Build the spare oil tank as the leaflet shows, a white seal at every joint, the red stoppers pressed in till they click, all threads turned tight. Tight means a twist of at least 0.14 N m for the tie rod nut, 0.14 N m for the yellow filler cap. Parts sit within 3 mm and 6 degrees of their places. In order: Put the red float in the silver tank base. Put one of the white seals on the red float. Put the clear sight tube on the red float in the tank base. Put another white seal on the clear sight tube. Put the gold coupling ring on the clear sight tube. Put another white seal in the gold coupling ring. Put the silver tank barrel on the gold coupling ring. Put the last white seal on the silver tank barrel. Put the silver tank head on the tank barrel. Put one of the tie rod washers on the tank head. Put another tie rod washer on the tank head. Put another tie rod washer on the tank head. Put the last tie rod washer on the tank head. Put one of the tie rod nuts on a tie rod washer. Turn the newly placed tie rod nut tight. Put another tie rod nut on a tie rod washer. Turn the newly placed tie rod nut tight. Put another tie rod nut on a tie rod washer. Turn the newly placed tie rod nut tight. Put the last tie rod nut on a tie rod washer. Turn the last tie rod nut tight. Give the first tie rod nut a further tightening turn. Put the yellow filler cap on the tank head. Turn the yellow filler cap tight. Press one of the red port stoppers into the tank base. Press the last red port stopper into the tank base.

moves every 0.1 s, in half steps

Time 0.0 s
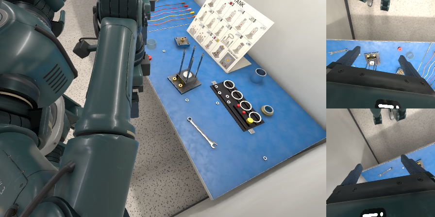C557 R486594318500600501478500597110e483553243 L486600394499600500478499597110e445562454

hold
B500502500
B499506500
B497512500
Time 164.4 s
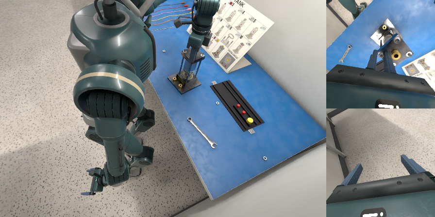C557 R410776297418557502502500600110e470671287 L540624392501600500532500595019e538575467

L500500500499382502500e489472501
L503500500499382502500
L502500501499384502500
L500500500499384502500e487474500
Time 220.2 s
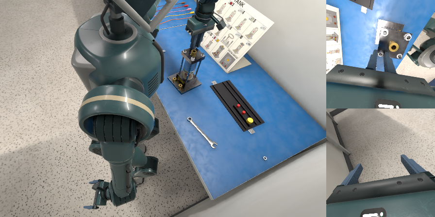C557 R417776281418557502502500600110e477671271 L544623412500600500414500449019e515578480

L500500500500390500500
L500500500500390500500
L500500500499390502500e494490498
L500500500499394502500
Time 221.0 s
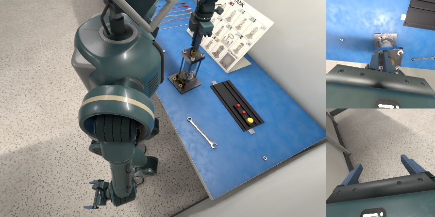C557 R417776281418557502502500600110e478671271 L544623412500600500534500406012e513575480

L500500500500542500500
L500500500500588500500e503502500
L500500500501612498500
L500500500501616498500
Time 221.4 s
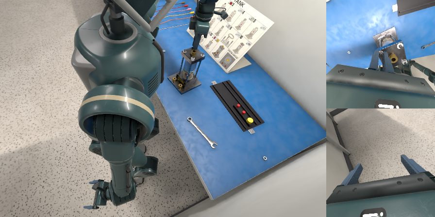C557 R417776281418557502502500600110e477671272 L544623412500600500484500401011e514576480

L500500500501616498500
L500500500501616498500e503506500
L500500500501618498500
L500500500501618498500
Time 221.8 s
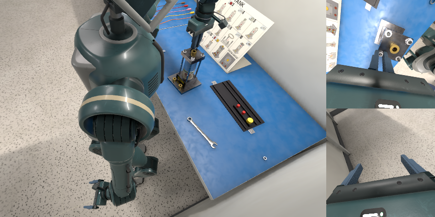C557 R417776281418557502502500600110e478671271 L544623412500600500417500445011e515578480

L500500500500618500500
L500500500500614500500e502504501
L500500500501602498500
L500500500501588498500
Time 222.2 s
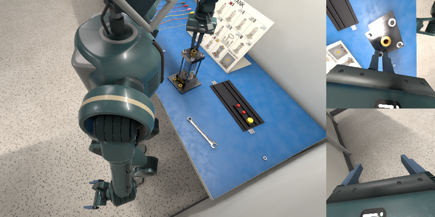C557 R418776281418557502502500600110e478671271 L544624412500600500402500520011e515579480

L500500500500570500500
L500500500500554500500
L500500500500532500500
hold
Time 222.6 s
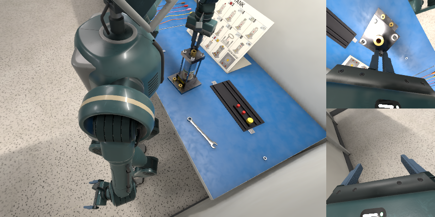C557 R417776281418557502502500600110e477671271 L544624412500600500416500555011e516581480

hold
L500500500500504500510
L500500500500502500507
hold
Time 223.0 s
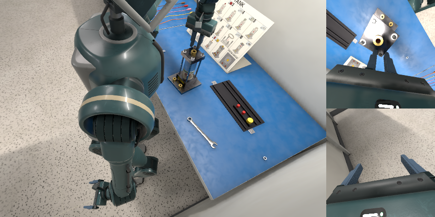C557 R417776281418557502502500600110e477671271 L544623412500600500417500556020e516581480

hold
hold
hold
L500478503500498500500
L502460507501492498503
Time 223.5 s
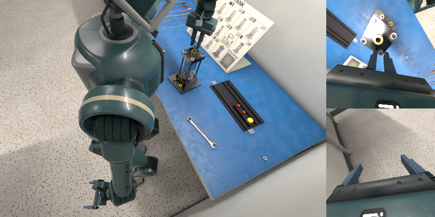C557 R417776281418557502502500600110e477671271 L545621412500600500417500555018e516580480

L508462516502480497500
L512480524504468498500
L510496530504462498500e481498508
L504504534506460499500
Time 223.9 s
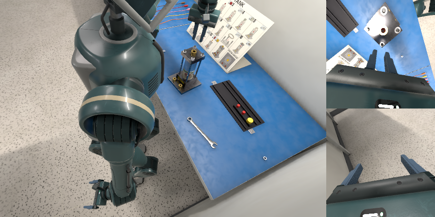C557 R417776281418557502502500600110e478671271 L546617418501600503406500535021e514579481

L499510534506462499500
L497516533506462499500
L494520531506462499500
L492520529506462499500
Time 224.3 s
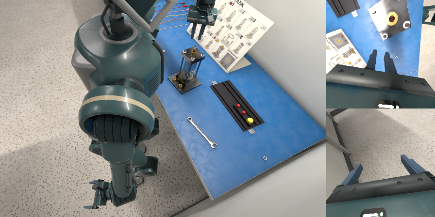C557 R417776281418557502502500600110e478671271 L546620424500600507401500511021e510582483

L490520530507462501500
L490520530507462501500
L489522527504462501500
L489522527504462501500
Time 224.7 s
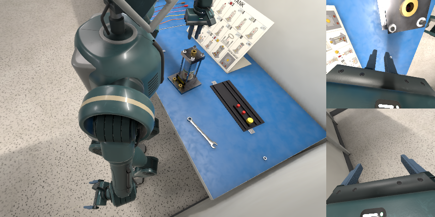C557 R417776281418557502502500600110e478671271 L543625430497599511402500480021e506585486

L486524527506462502500
L488524526506464502500
L486524525506464502500
L486522525505462504500
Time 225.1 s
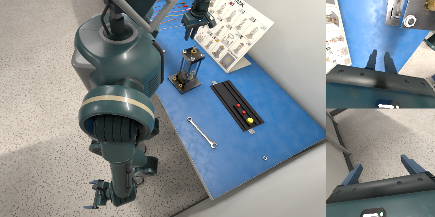C557 R417776281418557502502500600110e478671271 L540630436492599514411500454021e502589487

L484524523505462504500
L484524523505462504500
L484524523505462504500
L484524523505462504500
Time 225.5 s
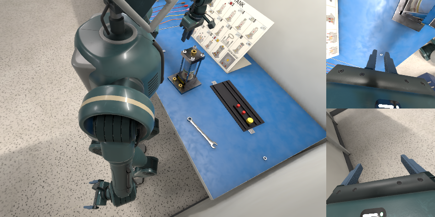C557 R417776281418557502502500600110e478671271 L537635441486598514427500432021e497592489

L484524521504462505500
L484524521504462505500
L484524521504462505500
L483524522502462504500
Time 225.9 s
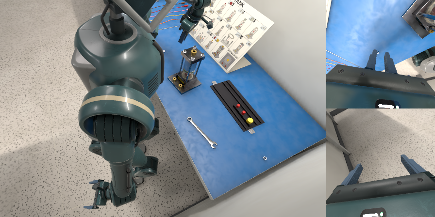C557 R417776281418557502502500600110e478671271 L533640445479597512449499414021e492595490

L481524521502462504500
L482524519504464505500
L484526518502464507500
L484526518501462506500
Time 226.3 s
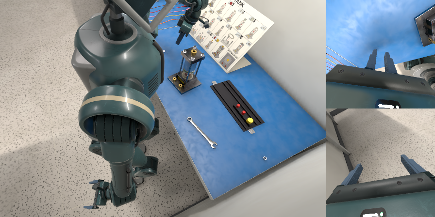C557 R417776281418557502502500600110e478671271 L530645449472596507474499404021e486598491

L482524517501462506500
L482524517501462506500
L481524515501462506500
L481526515501462506500e465518496
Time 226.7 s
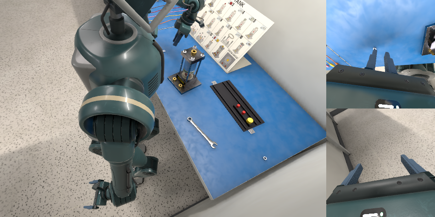C557 R417776281418557502502500600110e478671271 L526650453468595499502500400021e480601491

L481524515501462506500
L482524514499462504500
L479526514498462506500
L477524513498462506500
